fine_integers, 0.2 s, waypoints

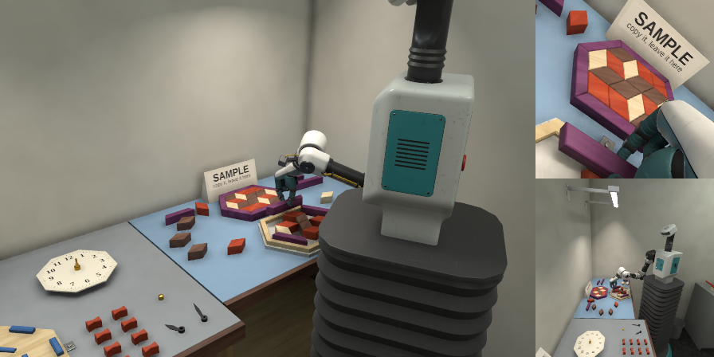R 367 -350 78, -7 4 -100, 88 -47 -8, 7, tips 15 31 124, 16 61 125, 6 45 63, -10 43 56, -22 41 51. Base. Camera -64 926 730, 33 -86 -39, -93 -37 2
36739,-35033,7822,-26300,-15767,598,684,1507,3086,12410,1566,6064,12532,646,4475,6280,-989,4312,5565,-2163,4131,5101,0,0,0

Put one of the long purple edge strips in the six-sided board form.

36711,-35106,7631,-26294,-15730,571,0,1598,4114,12144,1736,5133,12238,640,4425,6302,-1023,4259,5572,-2106,4082,5153,68,-6,1
